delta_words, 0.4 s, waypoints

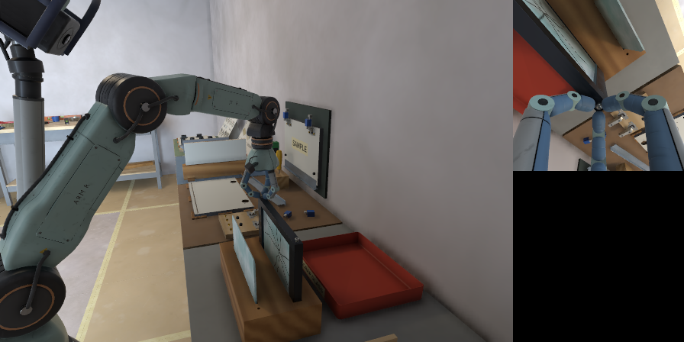R 11 341 821, -1 100 0, -61 -1 79, 12, tips 0 -14 132, 12 7 132, -12 8 132. Base. Camera 1374, -1 30 95, 100 2 0

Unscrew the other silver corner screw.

R right 0 cw 52 open 1t500500500i500500500m500500500
